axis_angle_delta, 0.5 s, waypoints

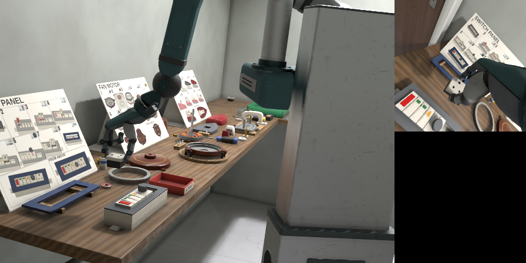R 172 502 155, -4 3 -100, 31 95 1, 25, tips 16 19 124, 16 74 125, 6 45 63. Base. Camera -1019 438 504, 97 -12 -22, -10 -99 10

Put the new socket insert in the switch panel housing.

position: 4.0 -9.0 -3.3; rotation: -0.03 -0.02 -1.00 7.3; gripper: 1.0; thumb: 0.1 1.3 -0.2; index: 0.1 -1.2 -0.2; middle: 0.0 0.0 0.0
base: 0.0 0.0 0.0
